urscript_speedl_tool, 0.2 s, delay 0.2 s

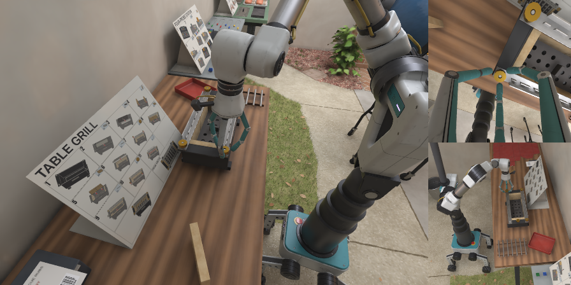R 45 466 446, 0 100 0, 29 0 96, 36, tips 0 -24 199, 21 12 199, -22 12 200. Base. Camera 1462, 2 70 71, 100 -3 0

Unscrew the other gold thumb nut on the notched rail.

speedl(in_tool([-0.002, -0.004, 0.000, 0.00, 0.00, -0.14]), a=5)
rq_move(218)
set_thumb([0.000, 0.005, 0.000])
set_index([0.000, 0.000, 0.000])
set_middle([0.010, -0.003, 0.000])
set_base([0.000, 0.000, 0.00])
